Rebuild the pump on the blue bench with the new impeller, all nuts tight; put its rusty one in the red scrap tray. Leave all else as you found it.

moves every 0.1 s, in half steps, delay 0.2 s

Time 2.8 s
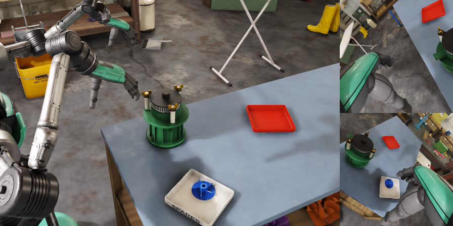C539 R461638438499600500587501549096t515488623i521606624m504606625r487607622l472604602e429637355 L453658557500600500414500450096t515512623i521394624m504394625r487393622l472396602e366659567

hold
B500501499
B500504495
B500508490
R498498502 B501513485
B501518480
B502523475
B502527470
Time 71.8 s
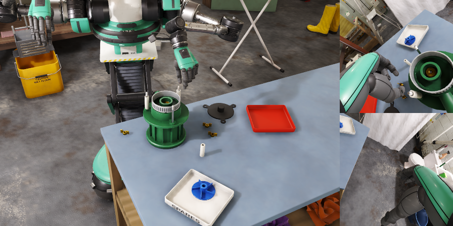C539 R391638537500600501512501401096t515488623i521606624m504606625r487607622l472604602e326637598 L512683529501600499453501588015t515474624i515432625m507456574r490459566l479461559e567658598

L495518508
hold
hold
hold
L500514500
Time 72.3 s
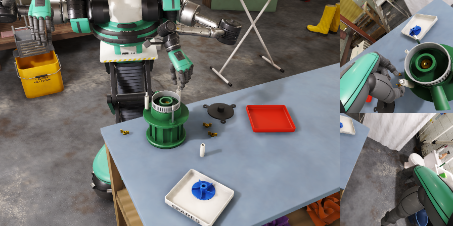C539 R391638537500600501512501401096t515488623i521606624m504606625r487607622l472604602e326637598 L510687532501600500443500582015t515474624i515432625m507456574r490459566l479461559e565660597

L500530500
L502538502
L502532500
L502520500
L500508500
hold
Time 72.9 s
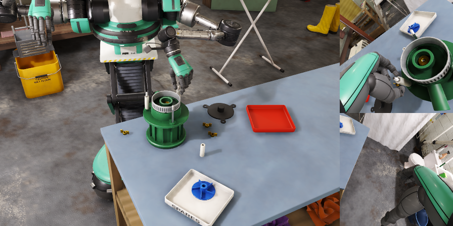C539 R391638537500600501512501401096t515488623i521606624m504606625r487607622l472604602e326637598 L510694532501600501443500582015t515474624i515432625m507456574r490459566l479461559e566663598

hold
hold
Lt500495500i500504500
hold
Li500504500
Lt500496500i500504500
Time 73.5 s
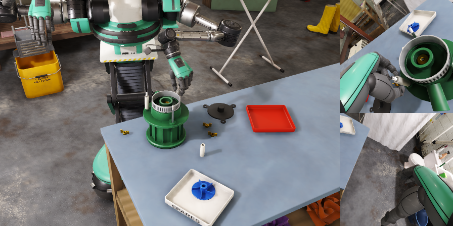C539 R391638537500600501512501401096t515488623i521606624m504606625r487607622l472604602e326637598 L510695532501600501443500582010t515471624i515435625m507456574r490459566l479461559e566663598

Li500504500
Lt500496500i500504500
Lt500496500i500499500
Lt500500499i500501500
Lt500495498i501507498m500500499l500500499
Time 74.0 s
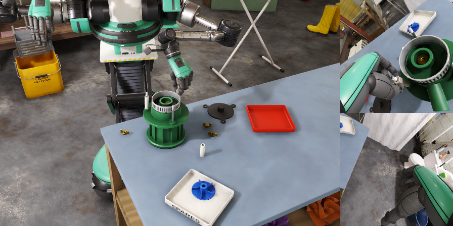C539 R391638537500600501512501401096t515488623i521606624m504606625r487607622l472604602e326637598 L510695532501600501443500582005t515467625i515438626m507456574r490459566l479461559e566663598

Lt501491497i502513496m500500497r500500497l500500497
Lt501487496i502515495l501500497
Lm500500497r500500497
L500488502i502513496m500500497r500500497l501499498
L500468502m500500497l501500498
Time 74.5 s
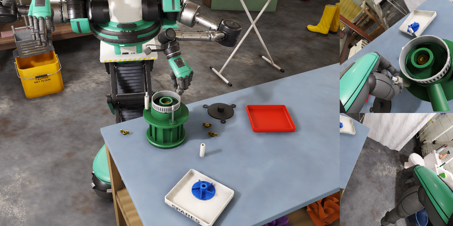C539 R391638537500600501512501401096t515488623i521606624m504606625r487607622l472604602e326637598 L510695532501600501443500582003t515466624i516440625m507456571r490459563l479461556e566663598

L500448502m500500497r500500497l500500498
L500438500m500500497r500499497l500500498
L500432500e501464488
L500432500m500500497r500499497l500499498e503448490
L504436500e502448494
